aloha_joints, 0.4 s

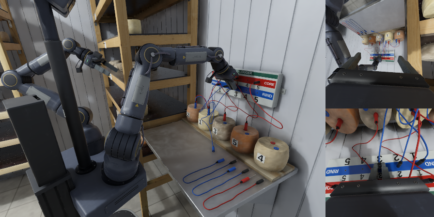R joints -34 38 -67 65 19 49 -3, 653 -362 1182, 60 -24 -76, 37 93 0, 10. L joints -31 -39 8 113 4 64 -17, 229 104 1292, 52 -63 -57, 77 64 0, 110. Torso joints 519. Base. Camera -213 -682 1404, 67 65 -36, 68 -73 -5
[-0.541, -0.678, 0.147, 1.981, 0.070, 1.119, -0.300, 1.00, -0.591, 0.668, -1.170, 1.128, 0.326, 0.849, -0.055, 0.09, 0.519, 0.000, 0.000, 0.000]

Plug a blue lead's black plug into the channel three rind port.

[-0.541, -0.674, 0.146, 1.981, 0.070, 1.117, -0.301, 1.00, -0.523, 0.701, -1.134, 1.056, 0.352, 0.829, -0.061, 0.00, 0.519, 0.000, 0.000, 0.000]
